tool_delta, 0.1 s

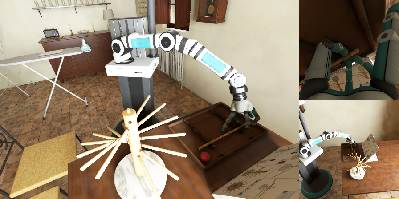R 466 567 558, 20 89 -41, 39 -46 -80, 20, tips 0 -18 132, 111 -35 131, 11 15 132, -11 15 133, -112 -36 129. Base. Camera 589, -4 55 84, 100 7 0

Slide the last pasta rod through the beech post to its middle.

R500500500500500500491t500505500i502499498m497496500r503496500l500500500
